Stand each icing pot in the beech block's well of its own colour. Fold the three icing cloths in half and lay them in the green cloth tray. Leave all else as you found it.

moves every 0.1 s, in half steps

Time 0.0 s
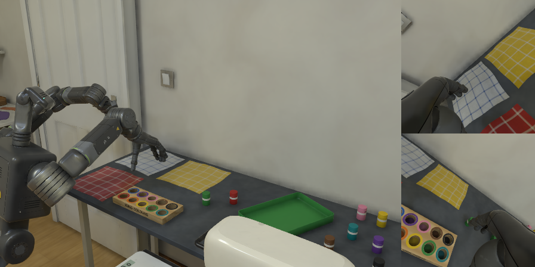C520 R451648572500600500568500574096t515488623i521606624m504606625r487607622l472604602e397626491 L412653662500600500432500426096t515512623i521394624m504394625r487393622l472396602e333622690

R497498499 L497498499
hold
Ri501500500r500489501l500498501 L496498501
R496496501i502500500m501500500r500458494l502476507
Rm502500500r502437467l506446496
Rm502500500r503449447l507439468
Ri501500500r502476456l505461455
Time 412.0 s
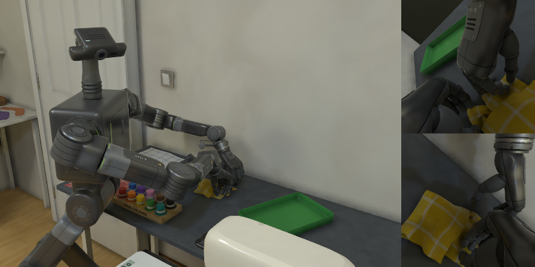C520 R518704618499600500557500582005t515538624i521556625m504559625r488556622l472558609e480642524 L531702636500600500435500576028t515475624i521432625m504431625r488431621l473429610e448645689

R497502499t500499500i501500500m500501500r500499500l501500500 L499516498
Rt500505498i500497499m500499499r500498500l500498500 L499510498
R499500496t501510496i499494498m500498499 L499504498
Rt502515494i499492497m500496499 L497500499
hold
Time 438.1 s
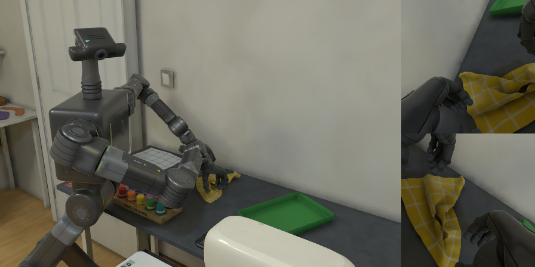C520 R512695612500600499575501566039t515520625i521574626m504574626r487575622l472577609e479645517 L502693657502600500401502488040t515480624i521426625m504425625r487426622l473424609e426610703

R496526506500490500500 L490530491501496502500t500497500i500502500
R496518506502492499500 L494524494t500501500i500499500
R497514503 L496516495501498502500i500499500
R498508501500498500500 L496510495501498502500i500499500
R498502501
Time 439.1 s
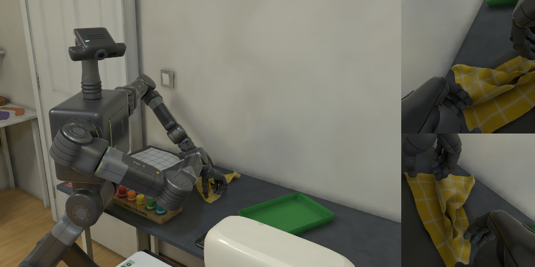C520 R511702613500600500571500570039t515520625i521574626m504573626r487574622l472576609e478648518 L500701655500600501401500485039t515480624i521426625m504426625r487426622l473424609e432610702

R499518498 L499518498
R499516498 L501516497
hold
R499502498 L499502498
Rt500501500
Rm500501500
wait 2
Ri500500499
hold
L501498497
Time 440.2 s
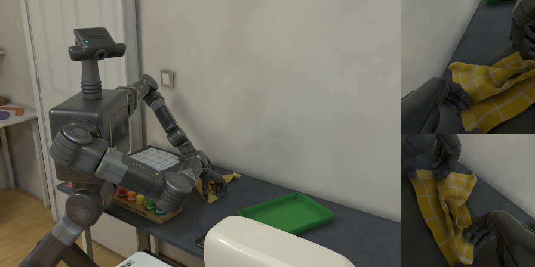C520 R511705613500600500571500570038t515520625i521573625m504573625r487574622l472576609e477649519 L501704655500600501401500485038t515480624i521426625m504426625r487426622l473424609e435611702

hold
Rt501501499
hold
R499502498i500500501 L501500497
R499504498 L499504498
Rt500503500r500496500l500496500 L500506500
Rt500507500i500498500m500498500r500495500l500494500 L500506500
R499506496t500508499 L499506498
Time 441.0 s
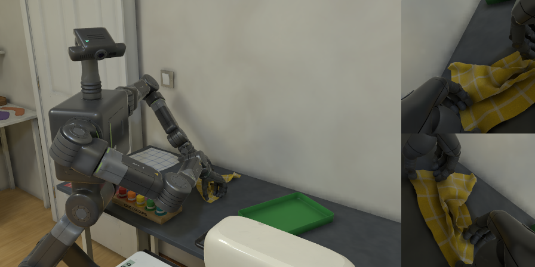C520 R511705614500600500571500570035t515523624i521573625m504573625r487571622l472573609e477649519 L501705655501600501401501485038t515480624i521427625m504426625r487426622l473424609e436611701

Rt500505500r500497500l500497500 L499508498
Rt500502500m500498500r500497500l500498500
Rt500499500l500498500 L498506501i501499501
R499508498t500499500l500498500 Lt500500501
Rt500498500r500499500 L497504499
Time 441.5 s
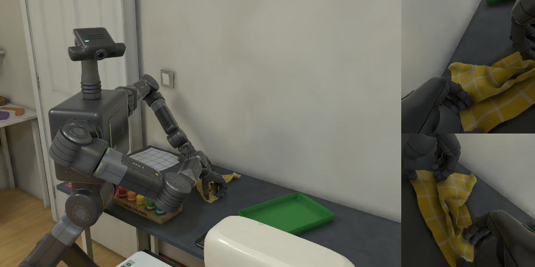C520 R511705614501600500571499570031t515526624i521572625m504571625r487567622l472569609e477649519 L501705655501600501401501485038t515480624i521427625m504426625r487426622l473424609e436611701

R499506496
L499506498499500503500
Rt500506499i500495499m500497500 Lt500494500i500505500m500505500r500505500l500505500
Rt502518496i500489498m500494499 Li500505500
Rt503529490i500483496m501491498 Li500506500r500505500l500505500
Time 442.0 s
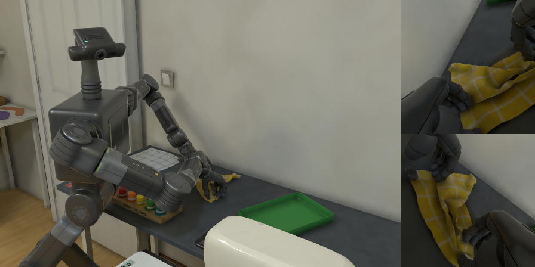C520 R511705614501600500571499570016t516536622i521565624m504570625r488566622l472568609e477649519 L501705655501600500401501485034t515478625i521428626m504430625r487430622l473428609e436611701

R499508496t503528489i500484496m501489497r500498500l500498500 L497504499t500498499i500502499m500505500r500505500l500505500
Rt502518492i500488496m501489497r500496500l500496500 Lr500505500l500505500
Ri499489496m500492498r500495500l501495500 Lm500505500r500505500l500505500
R499506496t501512495i499488496m500494499r500496500l501495500 L497504499i500499500m500505500r500505500l500505500
R499506496t501513494i499487496m500496500r500496500l500496500 L497506499m500505500r500505500l500505500
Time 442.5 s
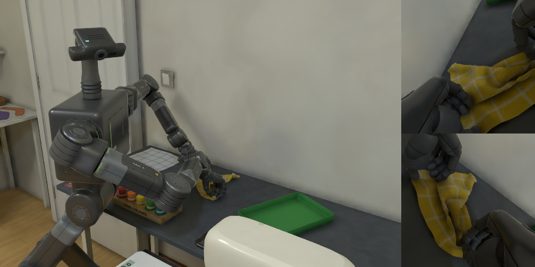C520 R511705614500600500571500570000t517549617i520560623m504558622r488561622l473563609e477650519 L501705655501600500401501485029t515476624i521429625m504436625r487436622l473435609e436611701

Rt502513494i500486496m500496500l500497500 Lm500505500r500505500l500505500
Rt502514493i500485495m500495499r500497500l500497500 Lm500505500r500505500l500505500
Rt502514493i500484495m500495499r500497500l500497500 Lt501494499i500502500m500502499r500498500l500498500
Rt502515492m500494498r500497500 Lt502480495i500509498m501506497r500497500l500497500
Rt502516492i499483494l500498500 Lt503468489i500515496m501509496
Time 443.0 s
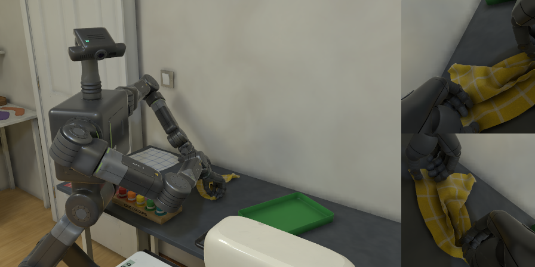C520 R511705614500600500571499570000t517549618i521559624m504556623r487557622l472558609e477650519 L501705655501600500401501485021t515470623i521430625m504439625r487439622l472437609e436611701

Rt502517492m500494498r500498500l500498500 Lt503470488i500517495m501509496r501500500
Ri499483493r500498500 L497504499t502481492i500514496m500507498r500502500l500502500
R498506494t502518491i500482493m501494498l500498500 L499502498i500510497m500507498r500504500l500504500
Ri500481493m501493497r500498500 L499504498t501488495i499511497r500504500l500504500
Rl500498500 Lt501487494i499512497m500508498r500504500l500504500
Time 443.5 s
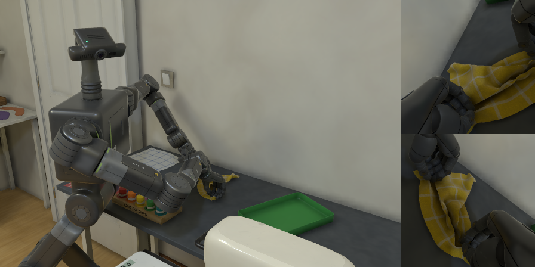C520 R511705614501600500571500570000t517550619i521559625m504555624r487553622l472555609e477649519 L501706655501600500401501485000t517451618i521440623m504446623r488442622l472440609e437611701

Rt502518490 L497506499t501486493i499512496m500508498r500503500l500503500
Rt502519489m500493497r500499500 L498506501t502485493i500513496m501508498r500503500l500503500
Ri499480492 Lt502485492i500513495m501509497r500503500l500503500
Lt502484492i500514495r500503500
Rm500493497r500499500l500499500 L497506499m500509497l500502500
R496506499t501520489
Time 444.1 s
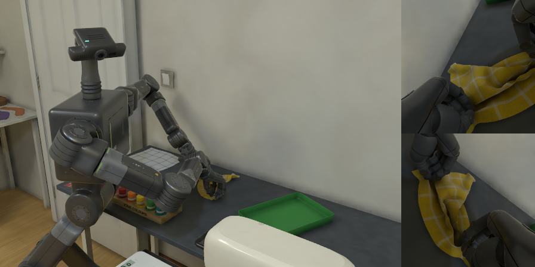C520 R511705613501600500571499570000t518550619i525558625m504553624r487552622l472554609e477649519 L501705655501600500401501485000t517451619i521441624m504449624r488447622l472445609e437611701

Rm501493497 Lt502483491i499515494m501509496r500501500l500502500
L496504499r500502500
Rr500499500l501499500 Lt502483491i499516494m501507497l501502500
Lt502483491
Ri494481492 L497506499
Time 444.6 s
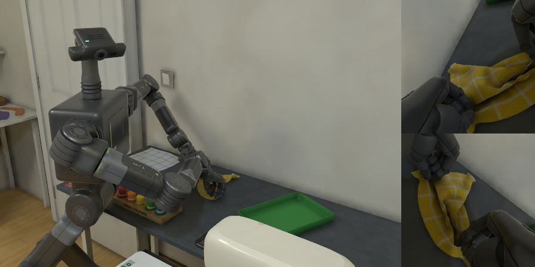C520 R511705613500600500571500570000t518550620i525558626m504553624r487551622l473553609e477649519 L501705655501600500401501485000t517450619i520441624m505452624r488449622l473448609e436611701

Lt502482490i500517494m500508496r500501500l500501500
Rt502520489
Rt503520489m500492497
Ri500479491 Lt501481489i498517493r500501500l500501500
Lm500507497
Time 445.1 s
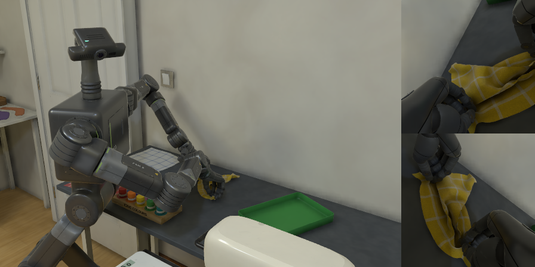C520 R511705614500600500571500570000t517550620i524558626m503553625r487551622l473552609e477649519 L501705655501600500401501485000t518450619i522442625m504453623r487451622l472449609e436611701

Rt503521488m501492496r500499500l500499500
Rm501492496
Ri492482492r500498500 Lt501480489i498517493r500501500l500501500
Li498518493
R501504496i493481492 L497504497
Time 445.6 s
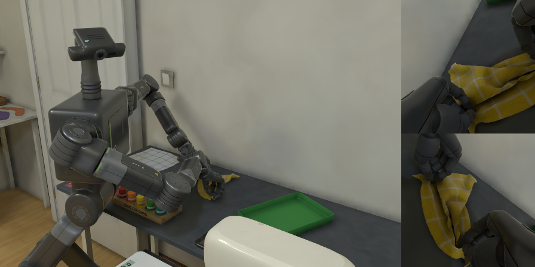C520 R510705614500600500571500571000t515551620i521557626m503552625r487549622l473552609e477649519 L501705655501600500401501485000t518450620i521442625m503455623r487452622l472450609e437611701

R504502492 L499502498t501480489m502506497r500501500l500501500
R506496492500502500500t504521488i499479491 L502498499t501479489
R506490492500504500500l500499500 L502490499i498519492
R504482492501506497500 L504482499502502499500t501479488m501508496r500501500
R504476492503508497500t503511493i494491495 L506474498
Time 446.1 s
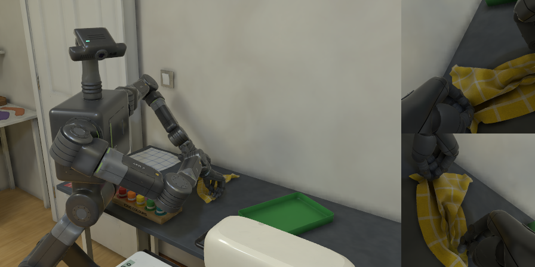C520 R511702613501600501573499568000t516563614i524544621m504547622r487549622l473551609e477649518 L502703655500600501401500486000t516448619i517441625m504458622r487453622l472451609e435610702

R504474492503508497500t503507496i496495498 L506472500499502498500
R502472495501506497500t503507496 L508472499499502498500
R501482496500504500500i498492496r500502500l500502500 L504482499
Ri498490495m501497499
Rt505507496
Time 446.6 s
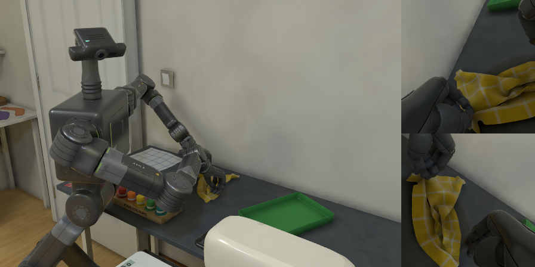C520 R512698612502600502576497565000t512564614i520546622m503548623r488550622l473552609e478648517 L503698655501600500401501487000t515447619i517441625m504460622r487453622l472451609e432610702

R499498498t505505498i500492496
R499498498t504497503i501496498m501499499 L499498498m501502499
Rt502490507i502501499m500501500
Rt500482510i502505500m500503501
Rt499480511i501506501m499504502
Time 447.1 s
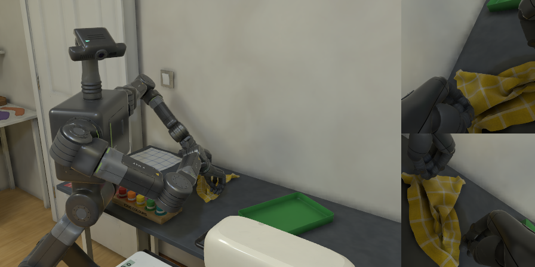C520 R512698612502600502576498565000t514563616i522548621m503549623r487551622l473552609e478648517 L503698655501600500401501487000t518448619i518441626m505460622r487453622l472451609e432610702

Rt499480510i501506501m499504502
hold
Rt498481507i502502500m499504501r500501500l500501500
R496500501499502503500t498476507i502508501m500509501r500507500l499507501 Lm499498499r500496500l500496500
R494500502497504503500t497465508i503518503m499518502r500516500l498515501
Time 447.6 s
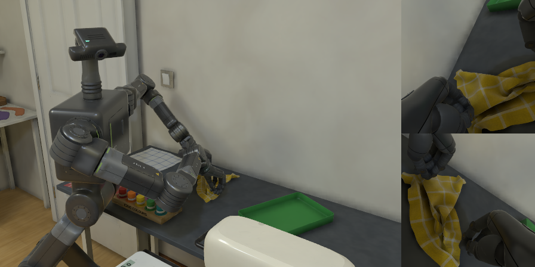C520 R511698612501600501576499564000t514558620i524551621m503552623r487554622l472556610e478648517 L503698655501600500401501487000t517447619i517441626m505460621r487451622l472449609e432610702

R492500503497506503500t496463507i503523503m498522502r500520500l500520500 Ll500497500
R491500503501508502500t497467505i503521502m499515500r500513499l501512499 Lt502490494i503516495m500497502
R488500502500508500500t500483500m499510500r500508500l501507499 Lt501498498i503511497m500495503
R490500501500506500500t502492499i499504500r500504500l501505499 Lt500507501i503506499m499493504
R491502503500506500500t502496499i498501501 Lt498512503i501502500m499492504
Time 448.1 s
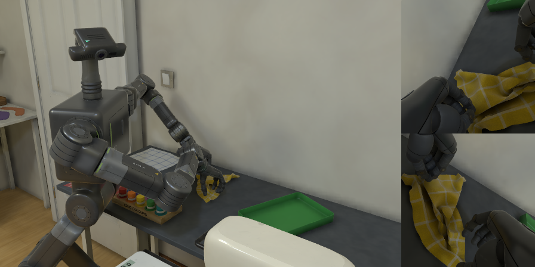C520 R509699613500600500580500559040t512520626i526575624m501574625r487573622l472574609e477649519 L503698655501600500401501487000t517451619i521442626m504456622r487449622l472447609e432610702

R492502503500506500500i497500501m500501500
Rt501500499i497499501
Ri497499501 Lt499503501
R501504497t501500499m501500500 Lt499507502i500503501m500499501
R501510497 Lt499504502i500505500
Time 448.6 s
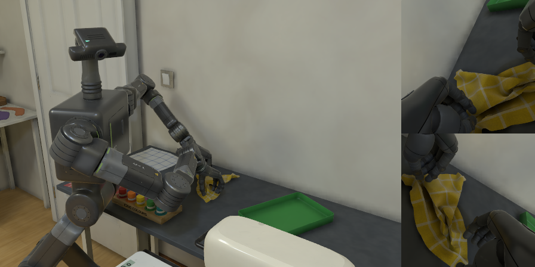C520 R508699614500600500582500558040t513520625i522574625m501574625r487573622l473576609e476650520 L503698655501600500401501487000t515460622i521443627m504451625r487449622l472447609e432610702

R499514498t501500500m502500500 Li500506499
R499514498t502501500i499499500m502499500 Lt500499501
R499514498 Lt500498500
R499512498 Lt500497500
R499508498 Lt500496500
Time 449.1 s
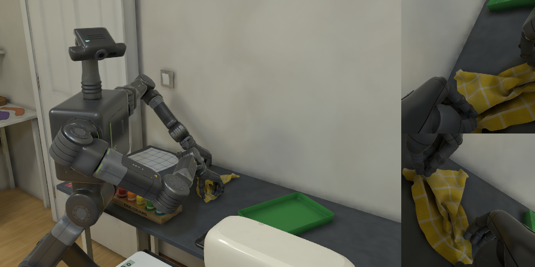C520 R508704614500600500582500558038t515520624i521573625m504573625r487573622l473576609e475652521 L503698655501600500401501487000t514462624i521451625m504450625r487449622l472447609e432610702

R499504498 Lt501496500i500499500
Lt501495500
Lt501496498i500501499m500501499
Lt501496499
hold
Lt501495499
hold
R499502498 Lt501496499
R499504498 Lt501497498i500499500
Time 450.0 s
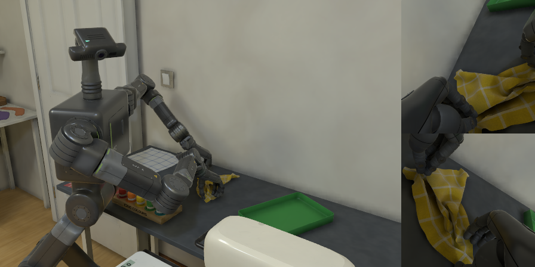C520 R508704614500600500582500558038t515520624i521573625m504573625r487573622l473576609e475652521 L503698655501600500401501487000t514461625i521452625m504451625r487449622l472447609e432610702

R499506498
R499506498 Lt501496498
R499508498 Lt501495498
Lt501495499
hold
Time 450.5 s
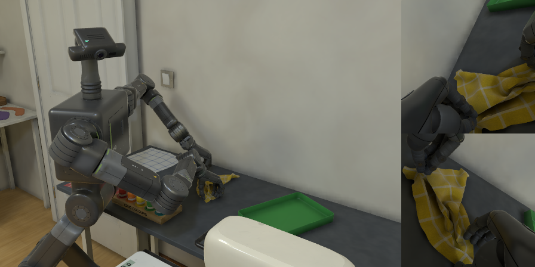C520 R508705614500600500582499558037t515520624i521572625m504573625r487573622l473576609e475653521 L503698655501600500401501487000t514461624i521452625m504451625r487449622l472447609e432610702

Rm500501501
R499506496i500501501
hold
Ri500502501m501501501
Rt500502500i500498500m501498500r500497500l500497500
Rt500505500i500494500m500495500r500495500l500495500 Lt501496498
Rr500494500l500495500
Rt500505500i500493500m500495500r500494500l500495500
Rt500504500i500498499m500494500r500494500l500495500
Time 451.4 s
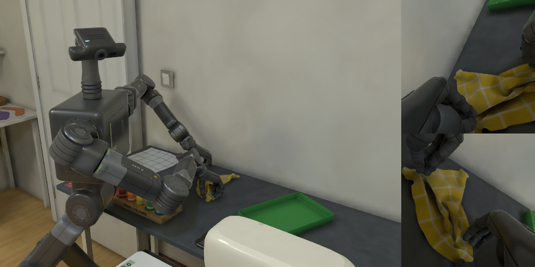C520 R509705614501600501582499558029t515525624i521570626m504569626r487567622l473571609e475653521 L503698656501600500401501487000t514461624i521452625m504451625r487449622l472447609e432610702

Rt500504500m500494500r500494500l500495500
Rt500504500m500494500r500494500l500495500
Rt500504500m500499500r500494500l500495500
Rt500504500i500501500r500494500l500495500 Li500498500
Rt499504500r500494500l500495500
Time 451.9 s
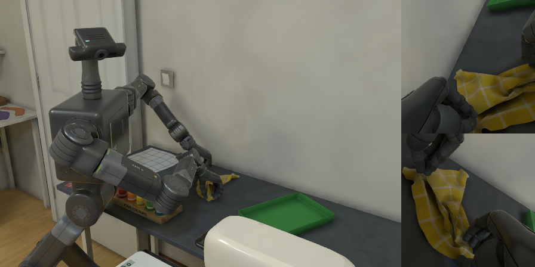C520 R509705614501600501581499558022t516531625i521569625m504567626r487558622l472563609e475652521 L503698655501600500401501487000t514461623i521452625m504451625r487449622l472447609e432610702

Rt499505500r500494500l500495500 Lt501496499
Rt500505500r500494500l500495500
Rt500506499r500494500l500495500
Rt500507499r500494499l500495500 Li501498500
Rt500507499l500495500
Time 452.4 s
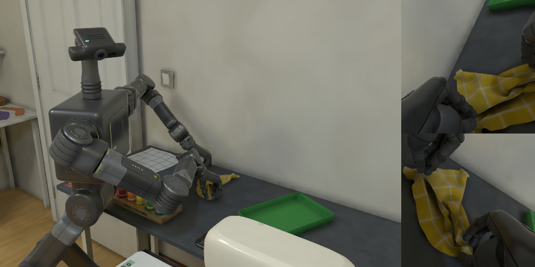C520 R508705614501600500581499558017t515537624i521570625m504567626r487549622l472555609e475652521 L503698655501600500401501487000t514461624i521452625m504451625r487449622l472447609e432610702

Rm500499500l500495500
Rt500503500l501496500
Rt500503500
Rt500503500
R499508496t500505500l500499500
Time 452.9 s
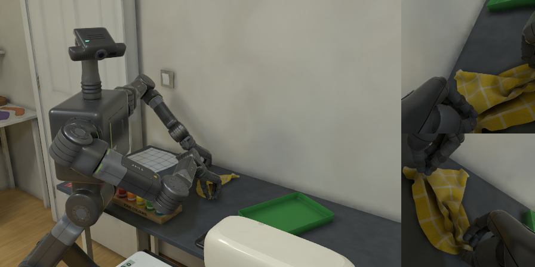C520 R508705614501600500581499558013t515541624i521570625m504567625r487547621l473550609e475652521 L503698655501600500401501487000t514461624i521452625m504451625r487449622l472447609e432610702

Rm500499500
Rt500505500 Lt500497499
R501506496t500506498i500498500m500498499r500512501l499507501
Rt502519492i500491498m500494498r500516500l500516500
Rt503532484i500483495m501489496r500512500l500513500
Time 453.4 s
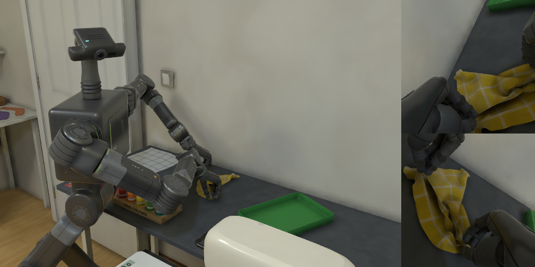C520 R508705614500600500582500558004t516548624i521568625m504566625r487556622l472555610e475652521 L503698655501600500401501487000t514461624i521452625m504451625r487449622l472447609e432610702

Rt504532483i500482495m501489497
R499506496t503526485
Ri499483495
Lt501496499
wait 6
R499508496
hold
hold
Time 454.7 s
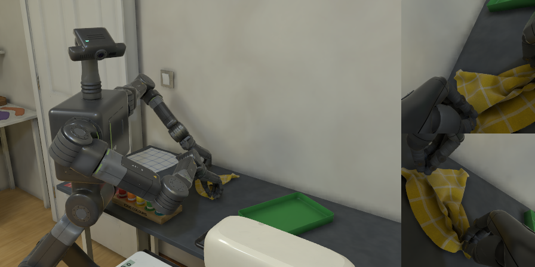C520 R508705614500600500582499558000t516554622i521566625m504563624r487561621l472563609e474653521 L503698655501600500401501487000t514461624i521452625m504451625r487449622l472447609e432610702

hold
R499506496
hold
hold
R499508496
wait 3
R499502498 L502496499
R499496498 L504492499
R501488497500502500500 L506486498
R503478497m500492497 L505480496
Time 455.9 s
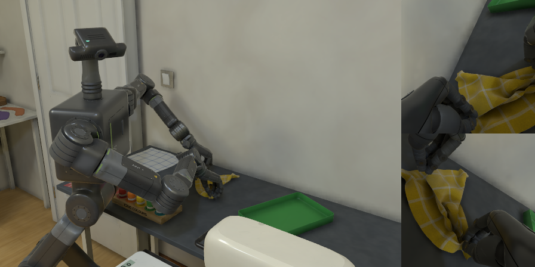C520 R509704614500600500582500557000t516554622i521567625m504563625r487561621l472563609e475652521 L504696656501600500401501487000t514461624i521452625m504451625r487449622l472447609e431610702

R503468497502504499500 L505474496
R505464496501504497500 L508472497499502498500
R506460498501504497500 L510470499501502497500
R508460497501504497500 L512470498
R508458497502502495500 L511470496501500497500
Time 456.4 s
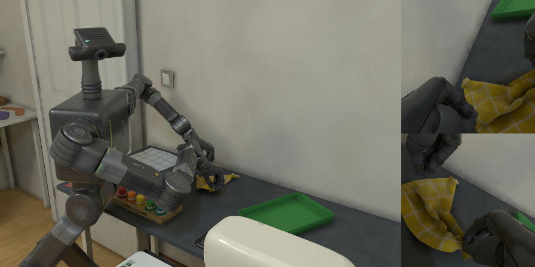C520 R510694614503600502584497554000t516554622i521567625m504563624r487561621l472563609e476650520 L506689655503600501401503488000t514461624i521452625m504451625r487449622l472447609e429610702

R509458495502502495500 L511468496501502496500
R509460495502504495500e512480498 L511468496501502496500
R507460495504504494500e518468496 L509470497501502496500
R507462495504504494500e520462495 L509472497
R507466495e516470497 L509472497501500497500
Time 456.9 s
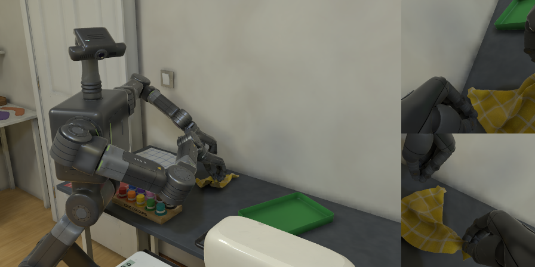C520 R512684613508600504585491552000t516554622i521567625m504563624r487561621l472563609e480643518 L509682655506600501401506489000t514461624i522452625m504451625r487449622l472447609e427609703

R508472497501502497500e509484501 L508478497501500497500
R506476498503502497500e504490501 L506482498
R501482497 L503488497499500498500
R501490497 L503490497i500499500
R501496497
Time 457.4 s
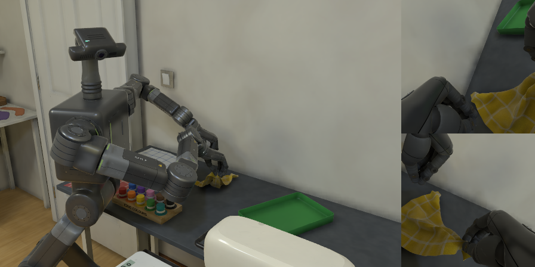C520 R514679613509599506586489551000t516554622i521567625m504563624r487561621l472563609e482640518 L510678655508600501401508489000t514461624i521452625m504451625r487449622l472447609e426609703

hold
hold
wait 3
R498500494 L499500496500502500500i500498500
R499504492 L499504496t501498499i500496501m500499500r500499500l500499500
R498510488500502500500 L497508497501502502500t501504500i500490502m500492501r500493500l500494500
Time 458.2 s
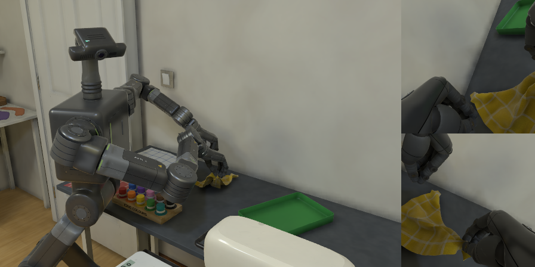C520 R514680612509599506586489551000t516554622i521567625m504563624r487561621l472563609e482640517 L510679655508600501401508490000t514461624i521452625m504451625r487449622l472447609e426609703

R497514486498502501500 L494510496t501502500i501491502m500494501r500495500l500496500
R496518482497502503500 L493512492499502504500t500507500i501488501m500490500r500492499l500492500
R495522479 L492516490499504504500t500502500m500497500r500497500l500497500
R494524477499500503500 L490518491499504504500t500506500i500491499m500493500r500493500l500493500
R496526476498502505500 L490518491499504504500t501510500i499488499m500490500r500490500l500489500
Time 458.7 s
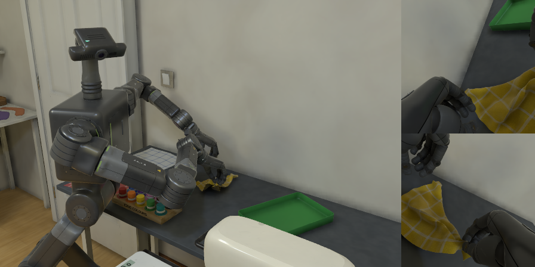C520 R513686607507600504587492550000t516554622i521567625m504563624r487561621l472563609e481643513 L508683653504600500400504493014t514468624i522438626m504439625r487439622l472437609e428609703

R496526476498502505500 L492518490t501515501i499486500m500487500r500485500l500487500
R494526477498502505500 L492518490501504502500t500517501i500483500m500486500r500483500l500487500
R495526479497504503500 L490518491501504504500t500515500i500486499m500484500l501487500
R493526481499504503500 L490518491499504504500i500491499r500490500
R493526481499504503500 L492516490499504503500t500505500l501494500
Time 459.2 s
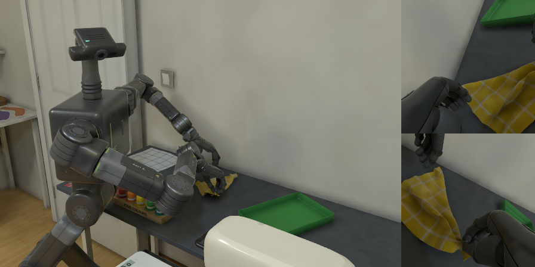C520 R511693602504600501588496547000t516554622i521567625m504563624r487561621l472563609e479647510 L506688651501600500400501496054t515488624i521418625m504419625r487420622l473418609e430609702

R493524481498504505500 L492514490l500496500
R495520485 L492512490501502502500
R498516488499502503500 L495510491
R499510492e502498499 L496506495500502500500
R498504494500502500500 L497502497
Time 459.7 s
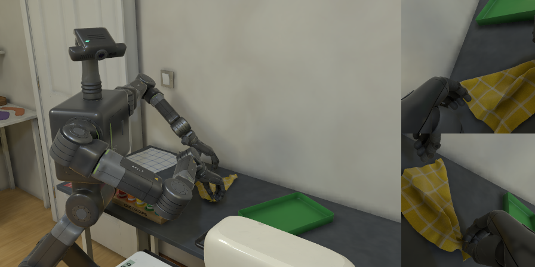C520 R510698599501600500589499545000t516554622i521567625m504563624r487561621l472563609e478649508 L505692649500600500400500498058t515490624i521417625m504417625r487416622l473414609e432610702

R499500496
hold
hold
L501500496
R499498498500498500500 L501500496500498500500t500498500i500501500r500501500l500501500
L498502494500494500500t500499500m500501500
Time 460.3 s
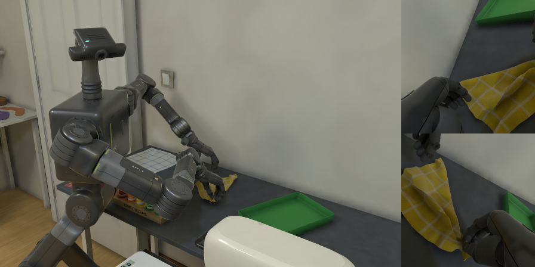C520 R510699598501600500589499545000t516554622i521567625m504563624r487561621l472563609e478649508 L505692649500600500400500498058t515490624i521417625m504417625r487416622l473415609e433610702

R499500498500496500500 L497502492500492500500t500498500i500502500m500502500r500502500l500502500
R500500500500494500500 L499504490500492500500t501495500i500503500m500501500
R500498500500494500500 L499504490500490500500t500498500i500502500m500502500r500502500
R499498498500494500500 L497506491500488500500t500496500i500502500l500501500
R499500498500492500500 L497506491500488500500t500492499i500505500m500503500r500502500l500502500
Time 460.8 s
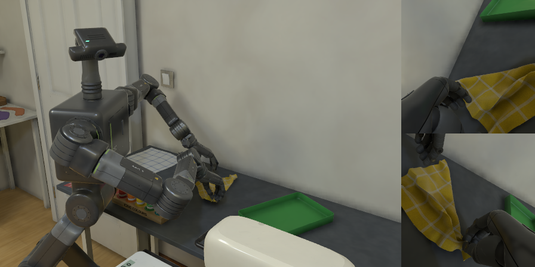C520 R510699599501600500587499549000t516554622i521567625m504563624r487561621l472563609e478648507 L504694647500600500401500489051t515486624i521420625m504419625r487419622l473417610e437610701

R500500500500492500500 L498506488501488502500t500499500i500501500m501500500
R500500500500492500500 L498506488503488501500t500495500i500503500m500502500r500502500l500502500
R499500498503492501500 L498506488502488499500t500503500i500499500m500502500
R497498499503494501500 L496506489500488500500t500501500i500501500r500503500
R497498499500494500500 L496506489500488500500m500502500r500502500l500501500
